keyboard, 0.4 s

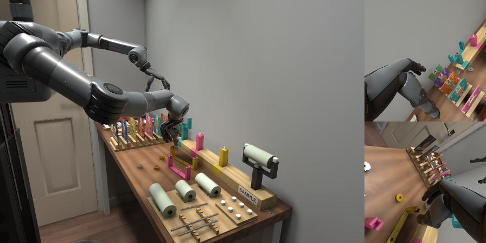R -41 399 1005, 25 94 22, -64 0 77, 38, tips 16 20 123, 26 75 125, 6 74 125, -13 40 67. L -135 224 1285, 0 100 0, -99 0 -16, 96, tips 17 13 122, 29 -106 123, 6 -107 125, -18 -107 121. Base. Camera 476, 0 29 96, 100 -2 0

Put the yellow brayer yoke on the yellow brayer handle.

R> a1 f25 s1 x14 thumb 0 3 0 index 0 -6 0 middle 0 -6 0
